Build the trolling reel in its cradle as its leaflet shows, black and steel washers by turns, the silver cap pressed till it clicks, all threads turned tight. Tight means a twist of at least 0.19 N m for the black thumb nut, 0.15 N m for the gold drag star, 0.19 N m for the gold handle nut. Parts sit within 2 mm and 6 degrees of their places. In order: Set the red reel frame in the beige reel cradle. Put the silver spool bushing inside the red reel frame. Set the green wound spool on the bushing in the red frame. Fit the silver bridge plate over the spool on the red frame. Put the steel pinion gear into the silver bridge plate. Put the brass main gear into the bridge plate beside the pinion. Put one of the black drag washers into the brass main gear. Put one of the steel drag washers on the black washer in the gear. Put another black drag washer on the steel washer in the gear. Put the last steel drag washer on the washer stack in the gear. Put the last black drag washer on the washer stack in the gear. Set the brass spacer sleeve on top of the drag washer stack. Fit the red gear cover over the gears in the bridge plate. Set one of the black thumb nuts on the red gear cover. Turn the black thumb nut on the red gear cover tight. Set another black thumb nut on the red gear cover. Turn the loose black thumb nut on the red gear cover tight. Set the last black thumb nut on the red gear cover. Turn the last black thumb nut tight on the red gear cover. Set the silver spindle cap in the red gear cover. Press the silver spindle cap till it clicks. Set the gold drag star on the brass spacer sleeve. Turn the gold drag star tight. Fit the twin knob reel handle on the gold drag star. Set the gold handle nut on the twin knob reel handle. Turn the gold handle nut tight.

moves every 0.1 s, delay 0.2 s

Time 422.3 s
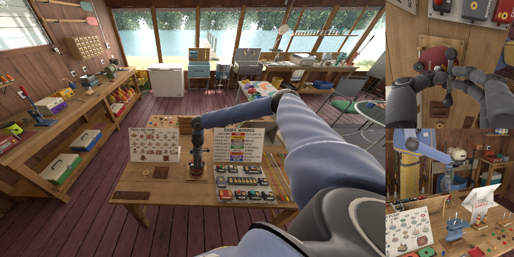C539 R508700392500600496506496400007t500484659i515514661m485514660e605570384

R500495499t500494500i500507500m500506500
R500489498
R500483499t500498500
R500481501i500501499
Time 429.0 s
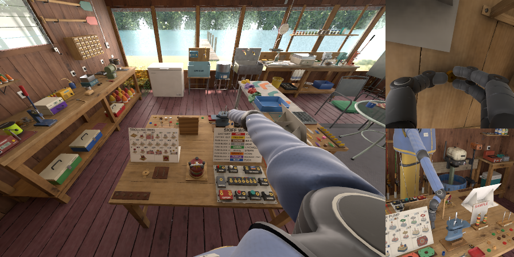C539 R603730473506598482511481402009t500485655i515515660m485517661e578598385

R466480502500501499500t500504500i500493496m500489494
R451477506
R444475508500500500500i500494496m500490494
R439472511500497501500t500504499
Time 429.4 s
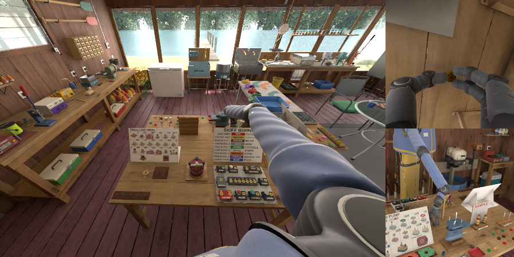C539 R592723475506598482510481402009t500484656i515515660m485517661e579589387

R440473511499496501500
R442475509499495501500
R446477506500495501500m500490493e450508501
R450479499501495501500e473494502
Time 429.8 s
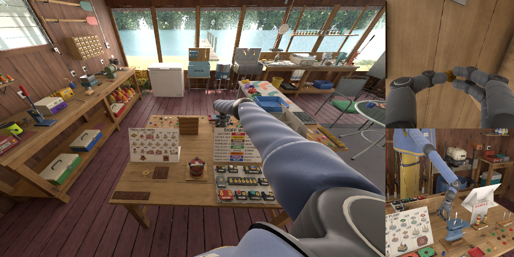C539 R567712481506598482514481403010t500484657i515515660m485517661e565584390

R450480491502495502500e496482505
R454481484503496502500e517473505
R458482479503497502500t500506498i500493495m500488492
R461484475503498502500t500507498i500492495m500487492
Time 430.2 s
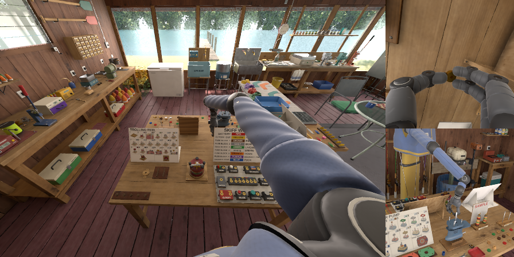C539 R546704481506599484522483404010t500484657i515515660m485516661e558577392

R463483472504498502500t500508497i500491494
R470483468504495503500
R477482465503491503500t500506498i500492495
R482481459503487503500t500505499i500493495m500488492
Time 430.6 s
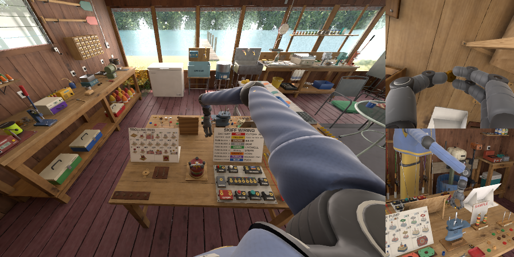C539 R530698471505599490526490404010t500484657i515515660m485516661e572564392

R482480453503484503500t500504500m500489493
R486484449503487503500t500506499i500492495m500488492e534485491
R488490447503491502500t500507498m500487492
R488494441502493502500t500508497i500491494m500486491
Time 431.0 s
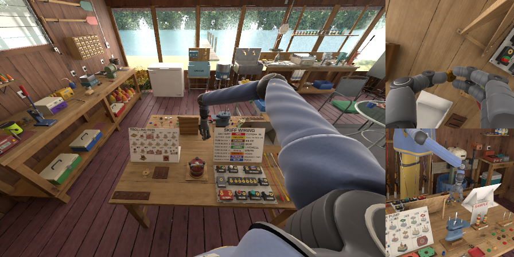C539 R522691454502600497544496411010t500483657i515515660m485516661e588555390

R486496435501493501500t500507498i500492495m500487492
R485496432500492501500e515496494
R483496432499491501500t500508497i500491494m500486491
R482495433499489500500
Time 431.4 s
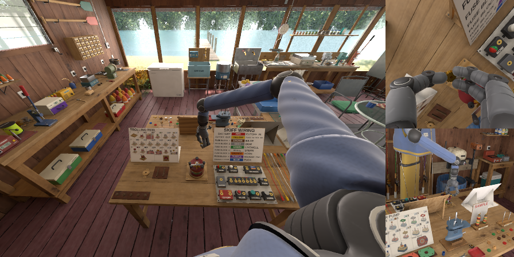C539 R518689430501600501554500416010t500483657i515515660m485516661e601551386

R482495434499489500500
R483495442499490500500
R485497452498491500500e492499503
R489498465498493500500e492498503
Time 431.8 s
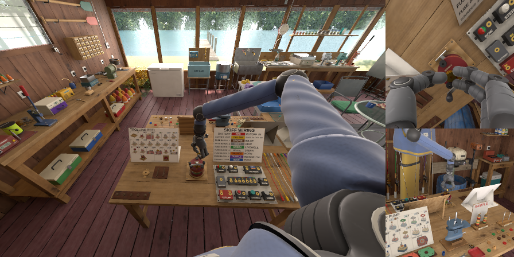C539 R511688403500600502566501425010t500483657i515515660m485516661e604550385

R493498477499496500500t500506499i500492495m500487491e497501501
R497501488t500505499i500493495
R499504496t500503500i500494496m500489492
R499504499t500504500
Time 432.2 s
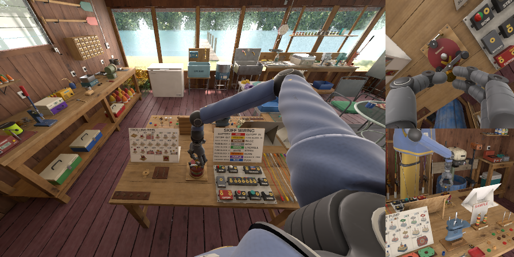C539 R507687390500600501572500431010t500483657i515515660m485516661e601549386

R499504499
R499502499t500506498
R499501499
hold
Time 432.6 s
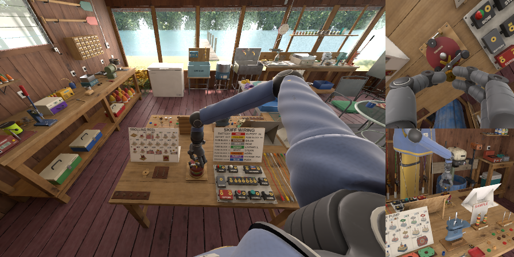C539 R507689390500600500572500431011t500482659i515515659m485516660e600550386

hold
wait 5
R500499500
hold
hold
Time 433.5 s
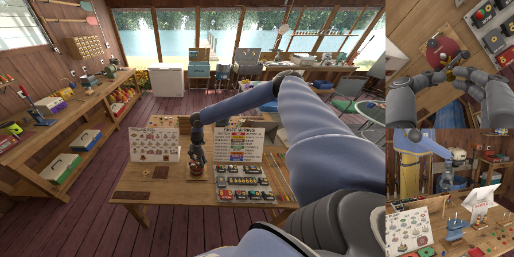C539 R507690390500600500572500431011t500482658i515515659m485516660e600551386

R499499499
hold
hold
R500499499498500498500
R500499500495500496500
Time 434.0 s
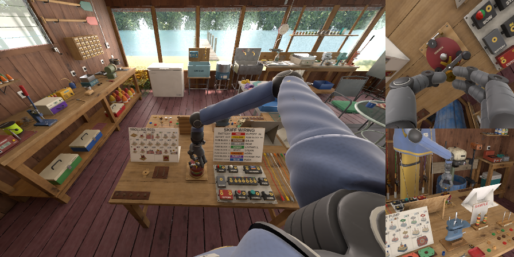C539 R507690390500600500572500431011t500482658i515515659m485516660e600551386

R499500501493499495500
R499501501492500494500
R500501501492500494500
R500500501493500494500
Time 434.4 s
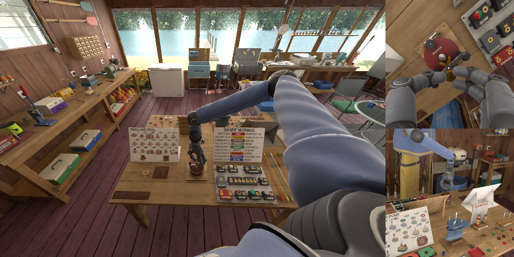C539 R508690391506600493572491431011t500482658i515515659m485516660e596551388

R500500500493500494500
R500500500493500494500
R500501501493500494500
R500501501493500494500
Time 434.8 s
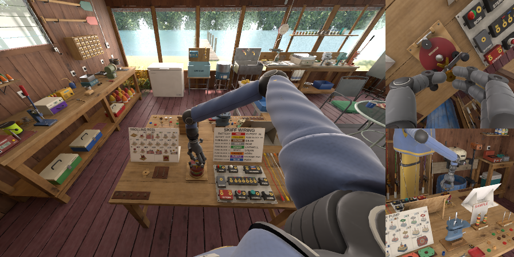C539 R508691391514597482570478433011t500482658i515515659m485516660e588551390

R500501500495500496500
R500502499i500495498e490502502
R500503498
R500504498t500507497i500495497m500489492
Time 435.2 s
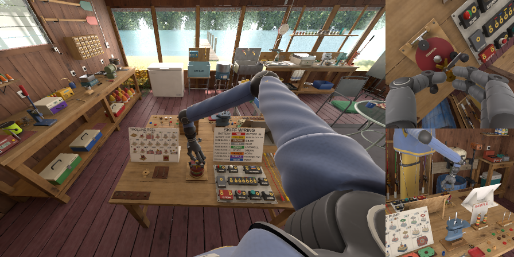C539 R509692392520595474569468435011t500482658i515515659m485516660e580553392

R500505498t500506498m500489493
R499503499
R499503499
R499504498
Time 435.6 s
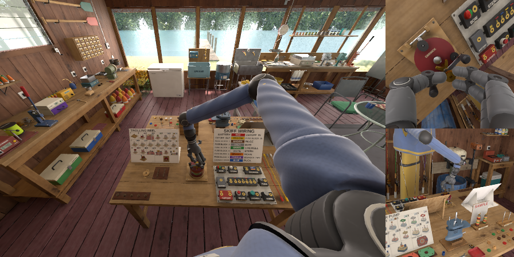C539 R509697392520595474569468435011t500482658i515515660m485516660e579556392

R499504499
R500503499
R500498498t500507497i500494497m500488492
Rt500508497i500493497m500487492
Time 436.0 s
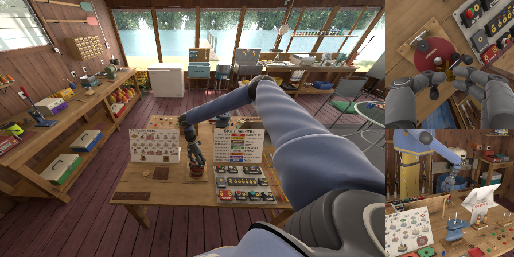C539 R508698392520595474569468435011t500482658i515515659m485516660e578557392

hold
R499498499
hold
hold
R500499499500515500500t500507497i500495497m500489492
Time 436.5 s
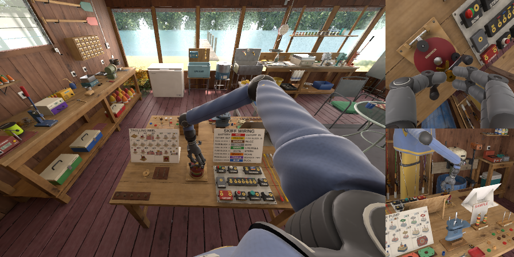C539 R509698392520595474569468435011t500482658i515515659m485516660e579557392

R500499500500530500500t500506498m500489493
R502499500500537500500t500507497m500488492
R502499500500537500500t500508496i500494496m500487491
R501499500500538500500t500510496i500492496m500486491e537512488
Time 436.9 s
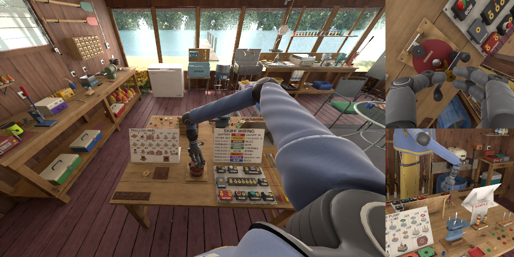C539 R509698392513595470549468419011t500482658i515515659m485517660e584559391

R501499500500539500500t500508497i500494497m500488493
R500498500500538500500t500502499i500498499m500496498
R501498499501534500500t500499500i500501500m500501500
R500498499502511500500t500497500i500502500m500502500
